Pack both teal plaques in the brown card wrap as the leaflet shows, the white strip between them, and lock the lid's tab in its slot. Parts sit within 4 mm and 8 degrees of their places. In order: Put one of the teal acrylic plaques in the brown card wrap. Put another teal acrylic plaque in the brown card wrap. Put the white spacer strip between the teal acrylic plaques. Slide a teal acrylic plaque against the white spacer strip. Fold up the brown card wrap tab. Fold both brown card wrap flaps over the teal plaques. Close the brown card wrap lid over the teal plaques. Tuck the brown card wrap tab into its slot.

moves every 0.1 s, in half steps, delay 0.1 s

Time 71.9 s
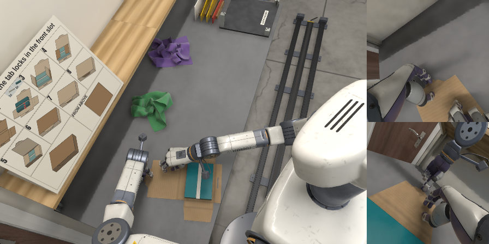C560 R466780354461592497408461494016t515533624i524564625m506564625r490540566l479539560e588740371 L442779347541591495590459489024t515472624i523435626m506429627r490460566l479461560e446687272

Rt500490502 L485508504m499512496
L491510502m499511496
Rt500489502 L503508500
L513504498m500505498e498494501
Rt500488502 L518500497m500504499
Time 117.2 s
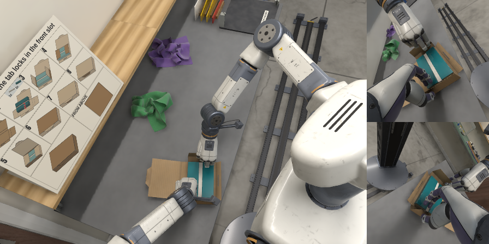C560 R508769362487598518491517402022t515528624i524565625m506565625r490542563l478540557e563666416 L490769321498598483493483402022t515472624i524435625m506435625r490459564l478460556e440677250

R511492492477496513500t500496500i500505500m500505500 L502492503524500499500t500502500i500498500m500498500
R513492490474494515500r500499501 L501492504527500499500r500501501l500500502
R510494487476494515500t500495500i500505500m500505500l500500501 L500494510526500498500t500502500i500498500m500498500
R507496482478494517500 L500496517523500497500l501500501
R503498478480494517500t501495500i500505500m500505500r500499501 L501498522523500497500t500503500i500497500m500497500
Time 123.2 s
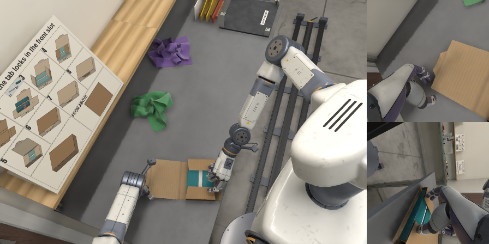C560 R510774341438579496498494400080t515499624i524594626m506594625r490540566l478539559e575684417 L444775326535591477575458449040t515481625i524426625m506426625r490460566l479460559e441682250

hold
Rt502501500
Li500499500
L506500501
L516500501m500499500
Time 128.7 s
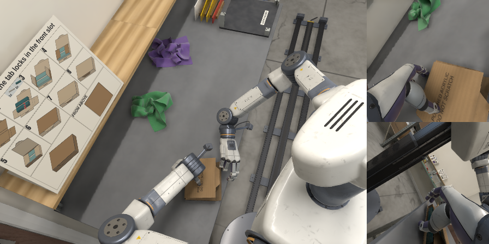C560 R525777348473581448527454415060t515509624i523585625m506585625r490540566l478539560e590700413 L487775343522596481572471437088t515504624i523402625m507402625r490460566l479460559e448690274

R482492503 L514502502t501501500
R484494502 L514502502504504502500
R483496500t498499500 L511502502504504502500
R482498499 L511504502505506504500
R483500500501500502500 L511504502505504506500i501501500e503502508
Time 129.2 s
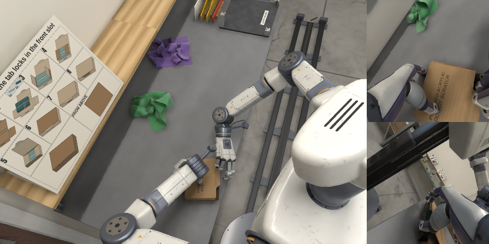C560 R521775349473581448527454415060t516510624i523585625m506585625r490540566l478539560e587700413 L490776344519596482571474434089t515505624i523401625m507402625r490460566l479460559e449691275

R489502498505506504500 L510508500507502510500e505508506
R492504496512510506500t497499500 L509508498510500510500i502502501e504510502
R496504495516514508500 L508506497508502507500i503503501e503508500
R495504494516514508500t495498499 L504504499505502504500t501499500
R496502495512512506500t495497499 L503502500i503505501
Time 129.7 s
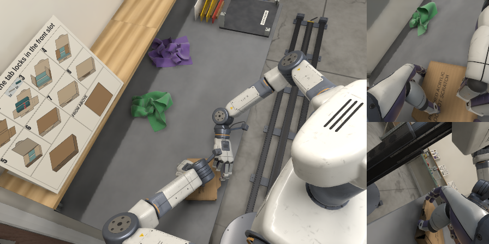C560 R519776348468583455523460411059t517511625i523585625m506585625r490540566l478539560e588700413 L491777344513598488571482432090t515505624i522399625m507402625r490460566l479460559e450693276

R497500500505506504500t494497499 Li503505501
Li503505501
Rt493497500 Li503506501
hold
Rt492496500 Lt499498500i503507501
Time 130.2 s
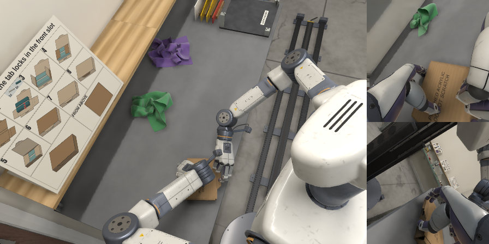C560 R519776348464584460519465408059t517510624i523585625m506585625r490540566l478539560e590699414 L491777344512599488572483432090t516506624i523400625m507402625r490460566l479460559e450693276

hold
Rt492496499
R497500502504500502500t492496499 Li502507502
R497504500517500502500t491496499 Li502508502
R498508497531500501500 Lt499497501
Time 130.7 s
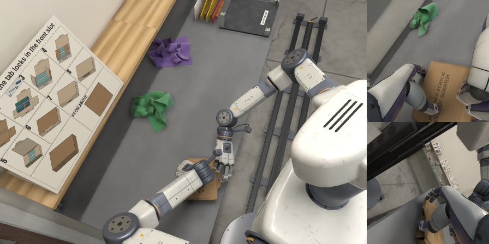C560 R519777348464585461519466408059t516510624i523585625m506585625r490540566l478539560e590698414 L491777344512599488572483432090t516506624i524400625m507402625r490460566l479460559e450693276

R498510494538498501500
R496508495537496502500 Lt498497501i502509501
R498508497532496503500t492494500
R496508498528500504500 Li502509502
R494504499514504502500m501500501 Li502509502
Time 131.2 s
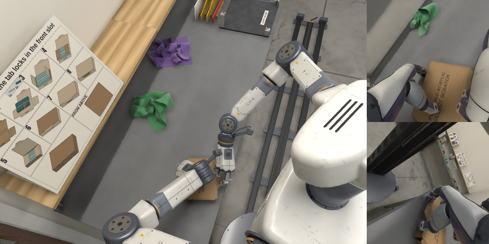C560 R519779347464592485520492402059t515510625i523585625m506585625r490540566l478539560e582689417 L491777344512599488572483432089t516505624i524400625m507402625r490460566l479460559e450693276

R491500502503506500500 Li502510502
R490500503497508500500t493494499m500500501 Lt498497500
R490500503498512501500
R488500501501514502500 Li502511502
R488502501504516502500t493493499 Lt498497501
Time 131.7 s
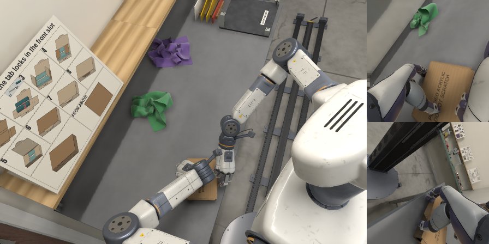C560 R519779347463592489513494401059t514510625i523585625m507585626r490540566l478539560e582688417 L490777344512599488572483433089t515505624i524400625m507402625r490460566l479460559e450693276

R488502501506516501500t494493499m498500500
R488500501504516502500 Li502512502
hold
R490500503501506502500t498497499m499499500 Lt499497500
Rt501507500i500496500m499496500r500500498l501500499
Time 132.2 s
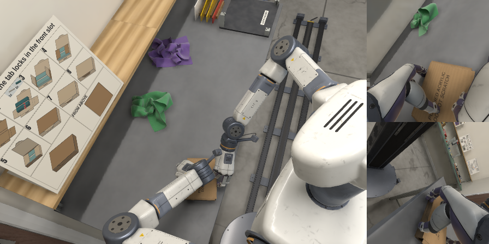C560 R518779346463593495503496400063t513507624i523585625m507585625r490540566l478539560e580686417 L490777344512599488572483433088t514504625i524400625m507402625r490460566l479460559e450693276

Rt502515499i500493500m499492499r500500497l501500497 Li502513501
Rt502518499i500492500m498490499
R500500503t501511499i500495500m498491499 L503500498t500499501i501511502m500498500
R508496504t500498501i500502500m498496500r500500501l500500501 L496494498
R516490508t500487501i500507500m498501500r500500502l500500502 L491484494t500497500i500512502m500501500
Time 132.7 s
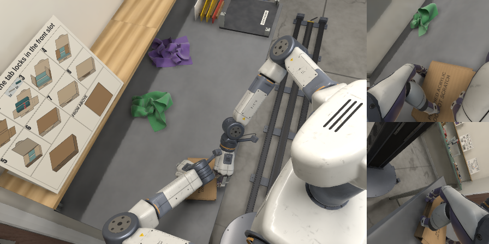C560 R518779346463593496503496400041t515524623i523577625m508582625r490540563l479539557e579685418 L490777344512599488572483432089t514505625i525402625m507401625r490460566l479460559e449693276

R521482514t500485501i500508500m499504500 L489468488501504502500t500498500i499506501m500501500
R518480524495502496500t500492500i500504500m499502500 L493464480505506504500t501489501i498503500m500507500r500500499l500500499
R507480535488500491500r500500501l500500501 L499472473512512509500t501476502i498507500m499513500r500500497l500500497
R491484544479500486500t500502500i500497500m500497500 L507486467518516511500t501472500i499510500m499515500
R479486551472500483500 L512494463521520514500t500507498i500496499m500501500r500500501l500501502e490502460
